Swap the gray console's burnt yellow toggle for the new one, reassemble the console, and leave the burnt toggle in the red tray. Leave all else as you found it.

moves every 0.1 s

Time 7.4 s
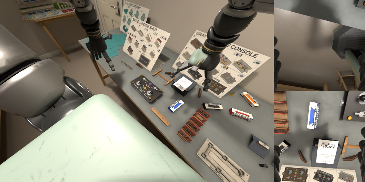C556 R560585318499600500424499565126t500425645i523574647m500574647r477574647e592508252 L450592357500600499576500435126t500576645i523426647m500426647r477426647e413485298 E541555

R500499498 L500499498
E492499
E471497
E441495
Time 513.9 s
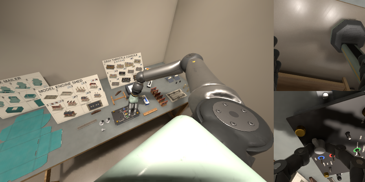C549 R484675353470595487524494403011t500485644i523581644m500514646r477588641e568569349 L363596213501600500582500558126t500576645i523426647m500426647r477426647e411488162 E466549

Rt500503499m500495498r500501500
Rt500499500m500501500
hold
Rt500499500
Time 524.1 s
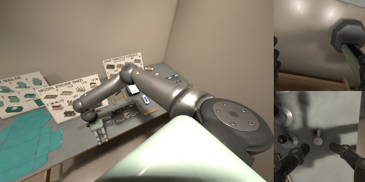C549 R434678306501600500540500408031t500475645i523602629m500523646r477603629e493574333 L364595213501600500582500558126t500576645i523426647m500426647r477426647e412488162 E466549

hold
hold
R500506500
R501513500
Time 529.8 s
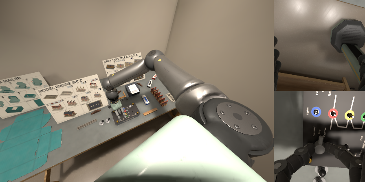C549 R460675341500600499558499418012t500485645i523584643m500514646r477578645e522565349 L363595213501600500582500558126t500576645i523426647m500426647r477426647e412488162 E466549

hold
hold
hold
R501498500
R501495500
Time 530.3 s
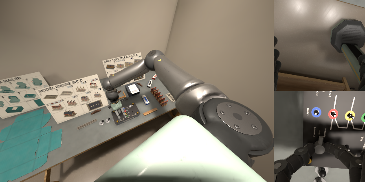C549 R460675341500600501558500418012t500485645i523584643m500514646r477578645e522565349 L363595213501600500582500558126t500576645i523426647m500426647r477426647e411488162 E466549

hold
hold
hold
R501499499
R501500499t500510496i500503498m500485494
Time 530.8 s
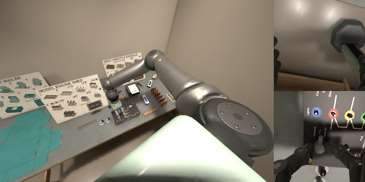C549 R460674341500600501558500418012t500484645i523584643m500514646r477578645e522565349 L363595213501600500582500558126t500576645i523426647m500426647r477426647e412488162 E466549

Rt500503499i500501499m500495498
R502500500t500499500i500501500m500501500
hold
Rt500499500i500502499
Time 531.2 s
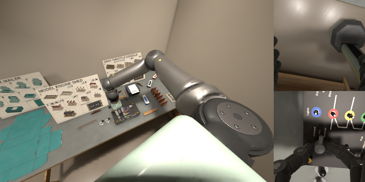C549 R460675341500600501558500418015t500483645i523583644m500516647r477578645e522565349 L363595213501600500582500558126t500576645i523426647m500426647r477426647e412488162 E466549

Rt500499500m500500499
Rt500496500i500504498m500503500r500504498
Rt500492500i500508495m500507500r500511494
Ri500507496m500508500r500515491
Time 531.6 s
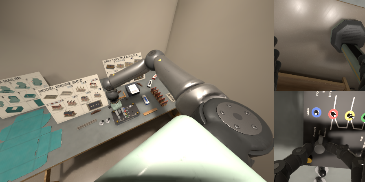C549 R460675341500600501558500418019t500481645i523586642m500517646r477580644e522565349 L363595213501600500582500558126t500576645i523426647m500426647r477426647e412488162 E466549

Ri500511492m500505500r500515490
Rt500498500i500507495r500513491
Ri500508494r500509493
Ri500507494r500507495
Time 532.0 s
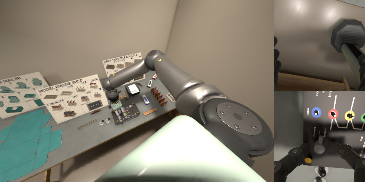C549 R460675341500600501558500418031t500475645i523596635m500523646r477598633e522565349 L363595213501600500582500558126t500576645i523426647m500426647r477426647e412488162 E466549

hold
Rr500503498
Ri500504496
hold
R501497499
R502487500i500503498
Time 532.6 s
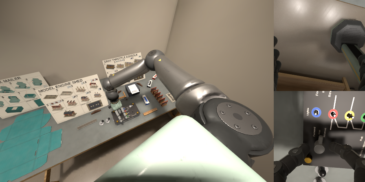C549 R460674341500600501558500418031t500475645i523599632m500523646r477602630e522565349 L363595213501600500582500558126t500576645i523426647m500426647r477426647e412488162 E466549

R507477502500502500500
R523481509500508500500i500504496
R538490516499513500500i500502498
R546497520499516501500e542496507
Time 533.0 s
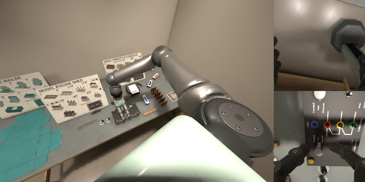C549 R469667345500600500549500413031t500475645i523602629m500523646r477602630e533561352 L363595213501600500582499558126t500576645i523426647m500426647r477426647e412488162 E466549

R546500520500516501500
R537503515500512500500
R524505510500508500500
R512503505
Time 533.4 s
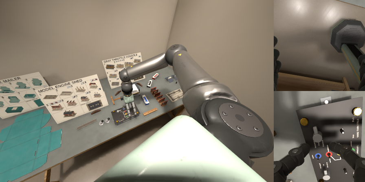C549 R483668352499600500531500405031t500475645i523603629m500523646r477602630e547560353 L363595213501600500582500558126t500576645i523426647m500426647r477426647e411488162 E466549

R504501501500502499500
hold
R501499499500500500500
hold
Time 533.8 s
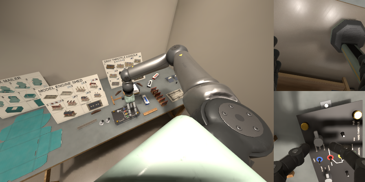C549 R485669352500600500530500405031t500475645i523603629m500523646r477602630e548561353 L363595213501600500582500558126t500576645i523426647m500426647r477426647e412488162 E466549

R501500499
R500506499
R499511500
R500513500
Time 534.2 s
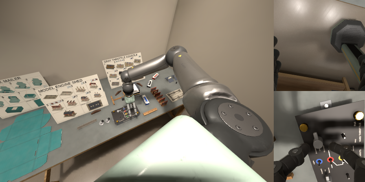C549 R484671352500600500530500405031t500475645i523603629m500523646r477602630e547562353 L363595213501600500582500558126t500576645i523426647m500426647r477426647e411488162 E466549

R501511500
R501507499
hold
hold
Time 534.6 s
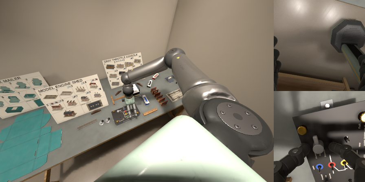C549 R484675352500600500530500405031t500475645i523603629m500523646r477602630e546564353 L363595213501600500582500558126t500576645i523426647m500426647r477426647e411488162 E466549

Rt500503499m500499500
Rt500506499m500496500
Rt500506500
Rm500496500
Rt500504500m500496500
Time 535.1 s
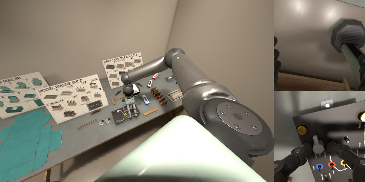C549 R484675352500600500530500405022t500480645i523603629m500520646r477602630e546564353 L363595213501600500582500558126t500576645i523426647m500426647r477426647e411488162 E466549

Rt500505500m500496500
Rt500505500m500496500
Rt500502500m500496500
Rt500499500m500496500
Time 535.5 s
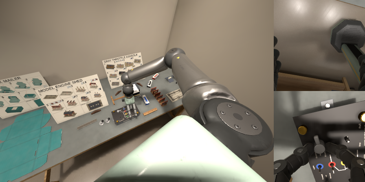C549 R484675352500600500530500405016t500483645i523603629m500516646r477602630e546564353 L363595213501600500582500558126t500576645i523426647m500426647r477426647e411488162 E466549

Rt500503499m500497499
Rt500509497i500496504m500490496r500499501
Rt500514495i500494505m500484493r500495504
Rt500514494i500494505m500483492r500492506
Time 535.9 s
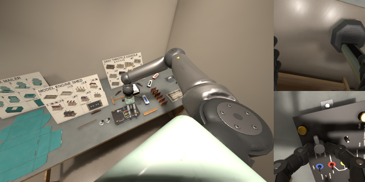C549 R484675352500600500530500405013t500484645i523600631m500515646r477600631e546564353 L363595213501600500582500558126t500576645i523426647m500426647r477426647e411488162 E466549

Rt500514494i500494505m500482492r500493506
Ri500494505r500494505
Rt500513495i500493505r500493504
hold
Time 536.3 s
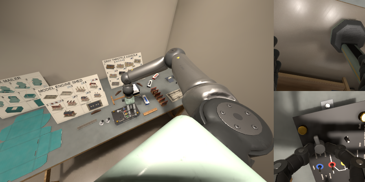C549 R484675352500600500530500405012t500485645i523594636m500514646r477594637e546564352 L363595213501600500582500558126t500576645i523426647m500426647r477426647e411488162 E466549

hold
R501501499i500495503r500501499
R501503499i500494503
hold
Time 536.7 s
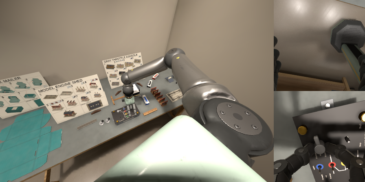C549 R484675352500600500530500405012t500485645i523587641m500514646r477584643e546565353 L363595213501600500582500558126t500576645i523426647m500426647r477426647e411488162 E466549

Ri500495503
Ri500495503
hold
Ri500498501
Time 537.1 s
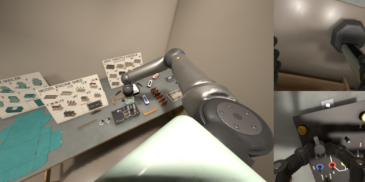C549 R484675352500600500530500405012t500485645i523581644m500514646r477584643e546565353 L363595213501600500582500558126t500576645i523426647m500426647r477426647e411488162 E466549

R502500499
R502498499
R502497499
R501496499
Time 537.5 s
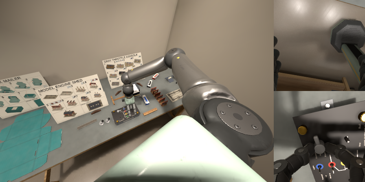C549 R484675352500600500530500405012t500485645i523580644m500514646r477584643e547564352 L363595213501600500582500558126t500576645i523426647m500426647r477426647e411488162 E466549

hold
R501497499
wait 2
R501499499
R501500499t500510496i500499500m500486495r500504498
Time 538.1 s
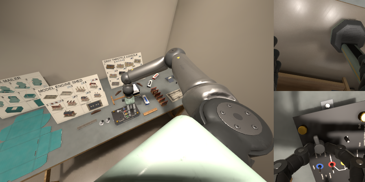C549 R484675352500600500530500405012t500485645i523580644m500514646r477584643e547564352 L363595213501600500582500558126t500576645i523426647m500426647r477426647e412488162 E466549

Rt500503499i500499500m500495499r500501499
Rt500499500i500501500m500501500r500499500
Ri500501500r500499501
Rt500499500r500497502
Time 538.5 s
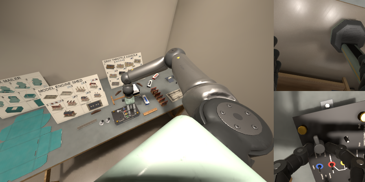C549 R484675352500600500530500405016t500483645i523581644m500516646r477584643e547564353 L363595213501600500582500558126t500576645i523426647m500426647r477426647e411488162 E466549

Rt500499500m500501500
Rt500496500i500504498m500503500r500503499
Rt500492500i500510494m500507500r500510494
Rt500492499i500515490r500514490
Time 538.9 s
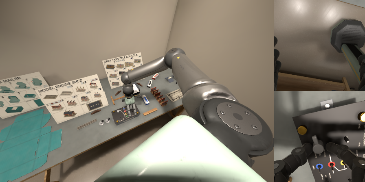C549 R484675352500600500530500405024t500478645i523586641m500520646r477587641e546564353 L363595213501600500582500558126t500576645i523426647m500426647r477426647e411488162 E466549

Rt500495499i500514490r500510493
Ri500511492r500513490
Ri500508494
Ri500505496r500507494
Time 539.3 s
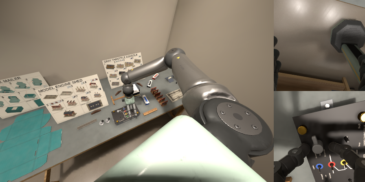C549 R484675352500600500530500405030t500475644i523600631m500523646r477599632e546564353 L363595213501600500582500558126t500576645i523426647m500426647r477426647e411488162 E466549

Ri500503497r500504496
hold
hold
R501499500
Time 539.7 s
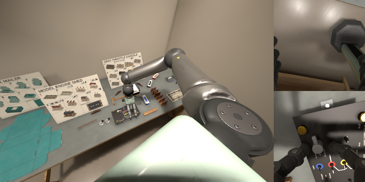C549 R484675352500600500530500405031t500475644i523599632m500523646r477602630e546564353 L363595213501600500582500558126t500576645i523426647m500426647r477426647e411488162 E466549

R501499501t500501500m500499500r500501499
Rt500504500m500495500
hold
Rm500495500
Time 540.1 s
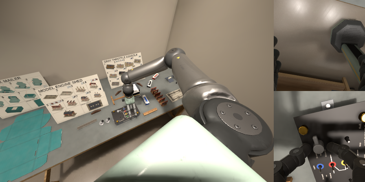C549 R484675352500600500530500405025t500477644i523599632m500520646r477602629e546564353 L363595213501600500582500558126t500576645i523426647m500426647r477426647e411488162 E466549

Rt500504500m500495500
Rm500495500
Rt500504500m500495500
Rt500504500m500495500
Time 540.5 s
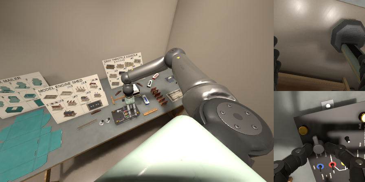C549 R484675353500600500530500405017t500481644i523599632m500515647r477602629e546564353 L363595213501600500582500558126t500576645i523426647m500426647r477426647e411488162 E466549

Rm500495500
Rt500502499i500503497m500495498r500499501
Rt500506498i500501499m500488495r500497503
Rt500511496i500497502m500482491r500494505
Rt500512495i500495504m500482491r500494505
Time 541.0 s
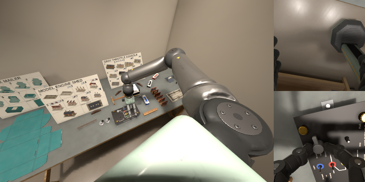C549 R484675353500600500530500405013t500482645i523597634m500512646r477600631e546564353 L363595213501600500582500558126t500576645i523426647m500426647r477426647e411488162 E466549

Rt500513495i500495504m500482492r500494505
Ri500496502r500494505
Ri500498502r500493505
Ri500498501r500493504
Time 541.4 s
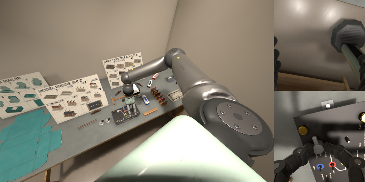C549 R484675353500600500530500405012t500483644i523590639m500512646r477593637e546564353 L363595213501600500582500558126t500576645i523426647m500426647r477426647e411488162 E466549

Ri500494503r500493504
Ri500495503r500493504
Ri500494503r500493504
R500498500i500495503r500493504
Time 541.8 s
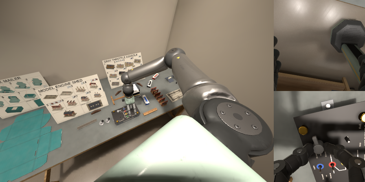C549 R484675353500600500530500405012t500483644i523585642m500512646r477585642e546564353 L363595213501600500582500558126t500576645i523426647m500426647r477426647e411488162 E466549

R500497500r500494503
Ri500496502r500495502
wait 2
R501497499
R501496499
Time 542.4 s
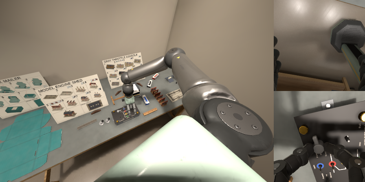C549 R484674352500600500530500405012t500483644i523579645m500513646r477577645e546564352 L363595213501600500582500558126t500576645i523426647m500426647r477426647e411488162 E466549

Ri500499500m500481491
hold
hold
R500499499
R500500500t500509497m500485494
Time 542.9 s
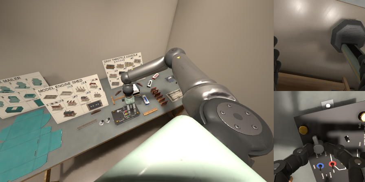C549 R484674352500600500530500405012t500483644i523578645m500513646r477577645e546564352 L363595213501600500582500558126t500576645i523426647m500426647r477426647e411488162 E466549

R501500500t500503499m500495498
Rt500499500m500501500
hold
R501500499t500499500
Rt500499500m500500499
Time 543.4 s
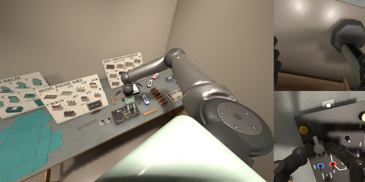C549 R484674353500600500530500405016t500482645i523578645m500515647r477577645e546564353 L363595213501600500582500558126t500576645i523426647m500426647r477426647e411488162 E466549

Rt500497500m500502500
Rt500492500i500508496m500509500r500508496
Rt500492500i500516491m500509500r500514492
Rt500495500i500517490m500506500r500514492
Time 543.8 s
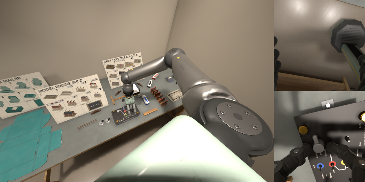C549 R484675353500600500530500405027t500476645i523585642m500521647r477583642e546564353 L363595213501600500582500558126t500576645i523426647m500426647r477426647e411488162 E466549

Rt500499500i500515490r500513492
Ri500511492r500510493
Ri500507494r500508494
Rr500507495
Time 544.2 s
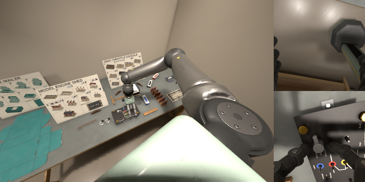C549 R484675352500600500530500405031t500475645i523600631m500523647r477597633e546564353 L363595213501600500582500558126t500576645i523426647m500426647r477426647e411488162 E466549

Ri500502498
Rr500503497
hold
R501497500
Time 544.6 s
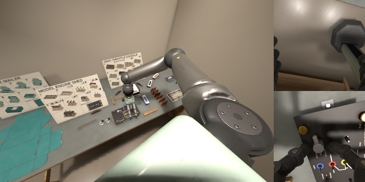C549 R484675352500600500530500405031t500475645i523602629m500523647r477600631e546564353 L363595213501600500582500558126t500576645i523426647m500426647r477426647e411488162 E466549

R500487499r500504496
R496477497500499500500r500504496
R482481488500498500500r500504496e482489501
R467490479500498500500r500504496 Le498500502
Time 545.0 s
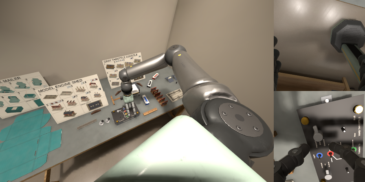C549 R482668352500600500531500405030t500475645i523603629m500523647r477599632e544560353 L363595213501600500582500558126t500576645i523426647m500426647r477426647e412488162 E466549

R459496475500497500500r500504496
R456498474500497500500r500504496
R459501474500498500500
R458499474500498501500
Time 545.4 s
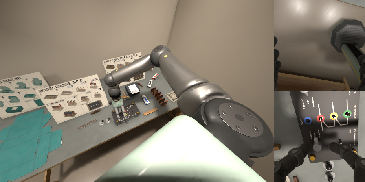C549 R462667339500600500535500406030t500475645i523603629m500523647r477599633e526561350 L363595213501600500582500558126t500576645i523426647m500426647r477426647e412488162 E466549

R459499474500497500500
R459500475501497500500r500504496
R463506477501497501500
R469513481
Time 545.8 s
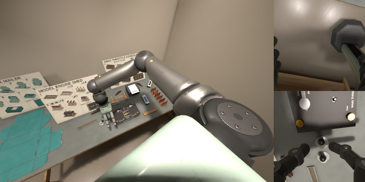C549 R444668329500600501539500408030t500475645i523603629m500523647r477598633e508564344 L363595213501600500582500558126t500576645i523426647m500426647r477426647e412488162 E466549

R481518488500499501500
R492520495500499500500r500504496
R499512499
hold
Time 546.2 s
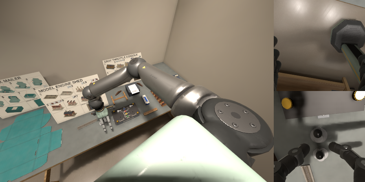C549 R439676325501600500540500408030t500475645i523603629m500523647r477598633e501570339 L364595213501600500582500558126t500576645i523426647m500426647r477426647e412488162 E466549

R502499500
Rr500504496
R501501500
R501508500r500506494
